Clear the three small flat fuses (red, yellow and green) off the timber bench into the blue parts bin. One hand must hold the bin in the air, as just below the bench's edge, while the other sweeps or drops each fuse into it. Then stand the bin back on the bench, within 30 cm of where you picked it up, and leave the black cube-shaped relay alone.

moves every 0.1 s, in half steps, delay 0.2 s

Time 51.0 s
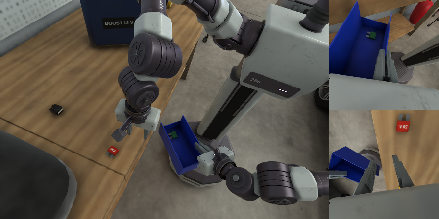C554 R493631313501600500404501529043e498531371 L549650321467557575592500540002e634582274

R446510468499522503500
R460516477498514501500
R475514489498508501500
hold
R500500500
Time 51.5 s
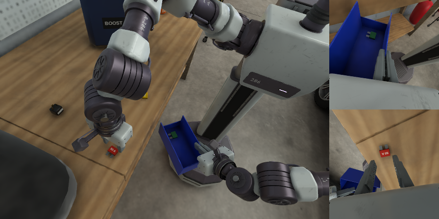C554 R477634305501600500413501549043e499537361 L549650321467557575592500540002e634582274

hold
hold
hold
hold
R504512503
R504526503
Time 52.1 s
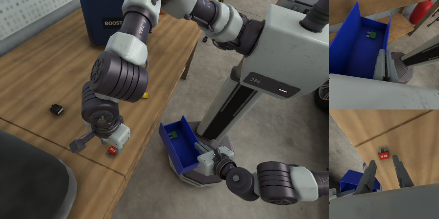C554 R476634305500600500413500550043e499538360 L549650321467557575592500540002e634582274

R504534503
R501534502
R503528501
R503518501
R504508503
